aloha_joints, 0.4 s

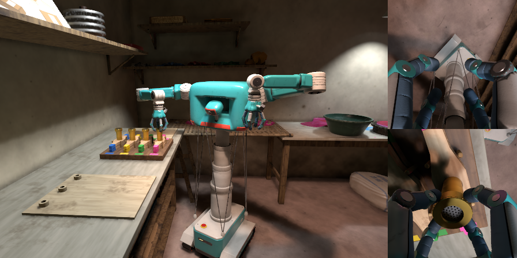R joints 61 70 -55 128 -92 93 -166, 361 -267 148, 1 0 -100, 55 83 1, 40, tips 0 -27 123, 27 0 123, 0 27 123, -27 0 122. L joints 78 90 -62 128 -73 91 55, 342 332 239, -1 0 -100, 100 -4 -1, 45, tips 0 29 124, 30 0 123, 0 -29 123, -30 0 123. Torso joints 474. Base. Camera 1372 678 499, -80 -54 -25, -56 83 -1
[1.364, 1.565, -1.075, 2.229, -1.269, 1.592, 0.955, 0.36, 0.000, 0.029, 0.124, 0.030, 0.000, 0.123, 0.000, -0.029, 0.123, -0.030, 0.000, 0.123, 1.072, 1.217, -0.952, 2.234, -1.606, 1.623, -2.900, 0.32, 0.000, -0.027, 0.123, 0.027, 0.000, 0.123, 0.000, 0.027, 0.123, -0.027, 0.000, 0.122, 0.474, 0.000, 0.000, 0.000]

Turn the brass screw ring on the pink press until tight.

[1.365, 1.563, -1.076, 2.226, -1.269, 1.593, 0.955, 0.36, 0.000, 0.029, 0.124, 0.030, 0.000, 0.123, 0.000, -0.029, 0.123, -0.030, 0.000, 0.123, 1.045, 1.206, -0.946, 2.231, -1.629, 1.623, -2.280, 0.19, 0.000, -0.010, 0.116, 0.005, 0.000, 0.113, 0.000, 0.004, 0.113, -0.006, 0.000, 0.113, 0.473, 0.000, 0.000, 0.000]
